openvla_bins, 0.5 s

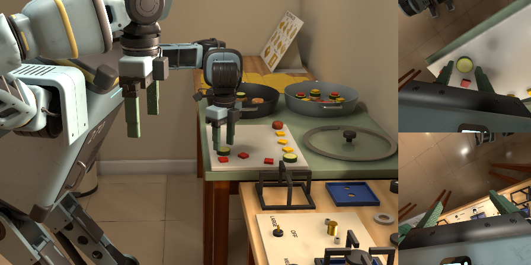R -100 -25 938, 0 93 36, 19 -36 91, 110. L 71 32 1519, 0 93 36, 66 -27 70, 50. Base. Camera 629, 0 -93 -36

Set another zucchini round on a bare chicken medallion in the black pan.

128 128 128 128 128 128 255 128 139 133 128 128 128 103 128 128 128
